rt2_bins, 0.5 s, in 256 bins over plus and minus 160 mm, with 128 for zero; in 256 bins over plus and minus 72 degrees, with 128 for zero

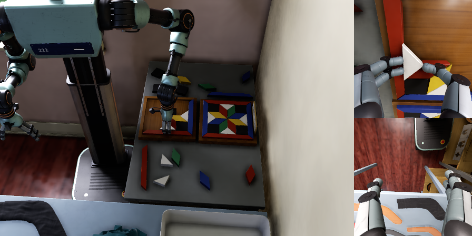R 261 -244 170, 0 0 -100, 0 100 0, 126, tips 0 -75 146, 12 74 147, -12 74 147. L 120 388 34, 0 -1 -100, -99 11 0, 34, tips 0 26 130, 12 -25 131, -12 -25 131. Base. Camera 1251 411 1402, -66 1 -75, 3 100 -1

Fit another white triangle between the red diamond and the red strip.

0 128 128 128 128 128 128 0 128 128 128 128 128 128 128 128 128 128 128 127 128 128 128 168 128 136 129 128 121 129 128 121 129 128 128 128
